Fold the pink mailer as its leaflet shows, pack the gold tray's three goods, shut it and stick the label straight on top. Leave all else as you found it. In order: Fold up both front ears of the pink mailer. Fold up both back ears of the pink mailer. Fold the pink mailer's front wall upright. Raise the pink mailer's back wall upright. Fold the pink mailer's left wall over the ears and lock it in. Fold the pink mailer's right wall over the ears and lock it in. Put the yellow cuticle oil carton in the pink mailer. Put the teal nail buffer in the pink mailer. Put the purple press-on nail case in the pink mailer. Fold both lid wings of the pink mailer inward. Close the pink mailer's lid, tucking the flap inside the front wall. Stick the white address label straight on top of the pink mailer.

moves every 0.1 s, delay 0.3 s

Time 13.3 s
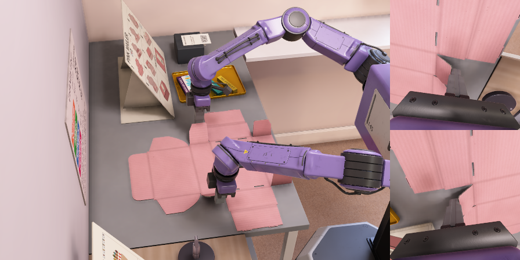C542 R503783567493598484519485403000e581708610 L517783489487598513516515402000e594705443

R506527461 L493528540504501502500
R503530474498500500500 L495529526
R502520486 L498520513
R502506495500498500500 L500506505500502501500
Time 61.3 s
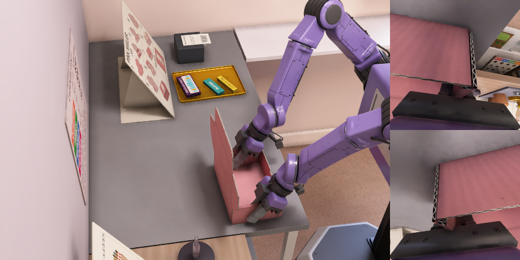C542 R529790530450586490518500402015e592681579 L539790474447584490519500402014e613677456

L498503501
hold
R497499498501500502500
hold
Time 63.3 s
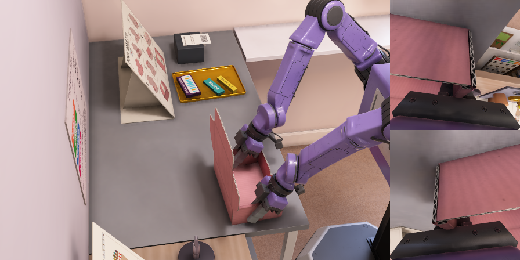C542 R528790529448585489519499402014e593681576 L539790474448585490519500402014e613677456

L497513501
hold
R499512499 L497509499
R503499501503498499500 L501496500498501500500e505496498
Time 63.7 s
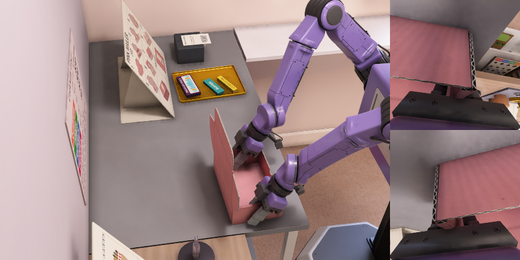C542 R528790529448585489518498402030e593681576 L539790475449585491518501402030e612678456

R509484502504498496500e509491515 L506481500498501496500e513491484
R513467502504499495500e512488527 L510466501499501495500e520488471
R514454501502501495500e515487531 L514456503501499494500e522489467
R518453501501500493500e514490531 L517456504501500492500e521492467
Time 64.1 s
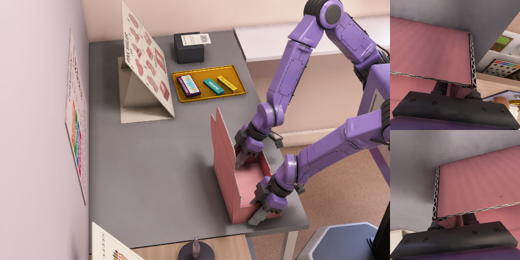C542 R530790530453588490520500402030e593681580 L540789475452587491518500402030e614677452

R514458504501502491500e513493528 L514460501501500491500e518497469
R500467518499512491500e510495522 L500468488501504492500
R486476535498523492500e507497516 L488477474500507494500
R479485547498529494500e505499513 L479483463500510495500
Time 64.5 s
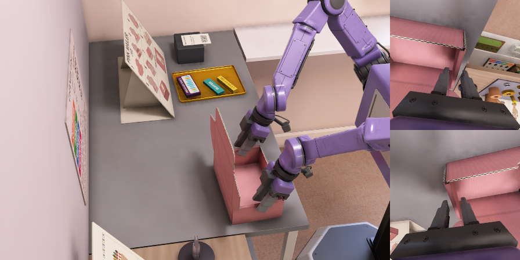C542 R535773531460591493518500402030e598677592 L546773476460592492519500402030e622674439

R478493551498528495503 L479487460500512495500
R480502554498523496500 L485492459499516494500
R481510556499518497500 L494496459499520493500
R483515557499514497500e496511522 L504493459499520493500
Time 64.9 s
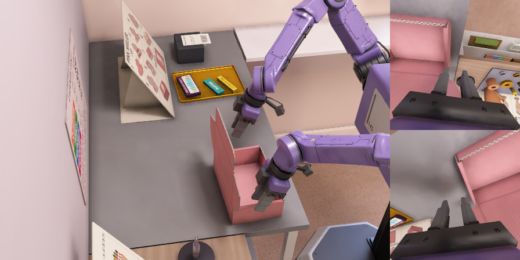C542 R529766546467595502487498401031e600676598 L540765464467594497507499400030e624680425

R484518557499512498500e495514523 L510488461499518494500
R485519557499512498500e495515523 L509489474499511496500
R485519557500512498500e495515520 L505494488
R487517557500512498500e496514519
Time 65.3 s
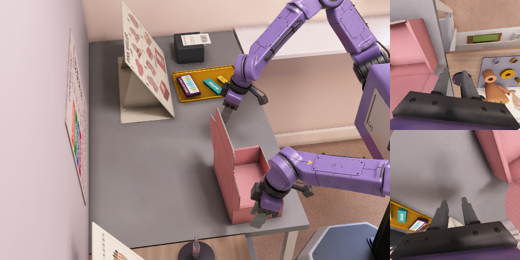C542 R522770567472596506467497406033e599680605 L540762449475597504482499402030e628688413

R490515558500512498500e499513519
R496511557499513498500e503510520
R503507556499514498500e507508520
R511502555499515497500e513504520
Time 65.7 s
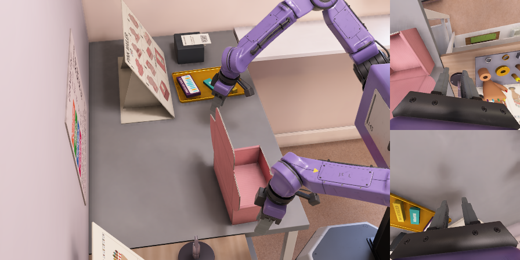C542 R516777588476597509452497412033e598685613 L542761446477597504478499402030e629689411

R517498554499516497503e518501520
R523494553499517497500e522499520
R528491553500517497500e526497519
R531490553500517497500
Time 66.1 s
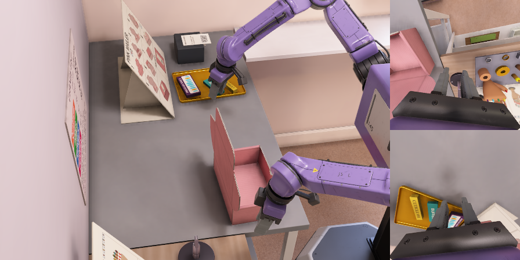C542 R519778609482598512436497423036e602687621 L542761446477597504478499402030e629689411

R530490550499516497500
R521493534499512497500
hold
R502499503501501499500
